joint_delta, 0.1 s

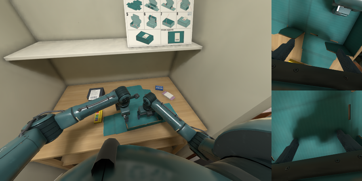R joints 19 19 -29 95 23 -98 28, 441 -177 16, 9 0 -100, 4 -100 0, 100. L joints 60 8 -79 86 49 -91 -13, 455 -27 100, 19 1 -98, -98 -5 -19, 109. Torso joints 475. Base. Head -14 43. Camera 107 -19 608, 71 -17 -68, -24 -97 0

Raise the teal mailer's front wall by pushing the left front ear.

R496499496485499512495501 L494500490489484517498501 T498 B500500500
